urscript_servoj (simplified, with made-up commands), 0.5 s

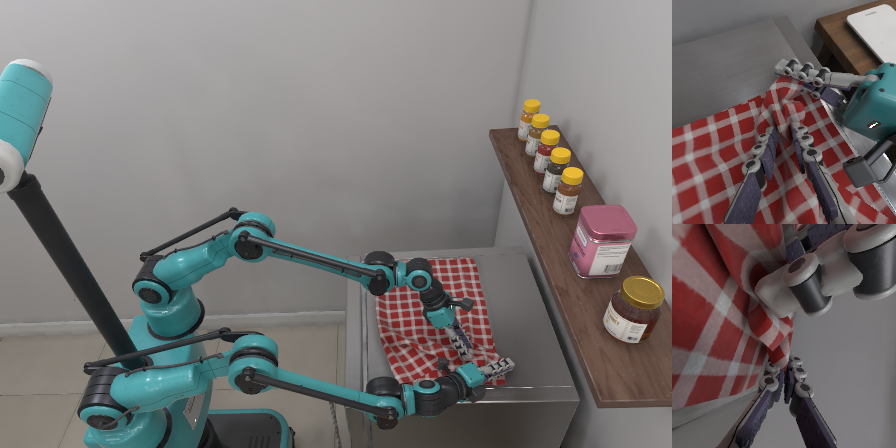R joints -3 75 124 59 30 -151, 958 -20 877, 84 48 -26, 24 10 96, 0. L joints -6 61 110 16 60 -11, 865 32 883, 46 -29 -84, -27 -95 17, 22. Torso joints 97. Camera 648 -742 2005, -8 76 -65, 100 3 -9
right: servoj([-0.0508, 1.3137, 2.1729, 1.0376, 0.5317, -2.6421])
right: rq_move(254)
left: servoj([-0.1029, 1.0653, 1.9234, 0.2744, 1.0547, -0.2000])
left: rq_move(207)
set_torso([0.097])

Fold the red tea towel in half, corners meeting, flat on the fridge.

right: servoj([-0.0272, 1.3650, 2.1215, 1.0847, 0.5472, -2.6853])
right: rq_move(255)
left: servoj([-0.0934, 0.9479, 1.8969, 0.2341, 1.0500, -0.1872])
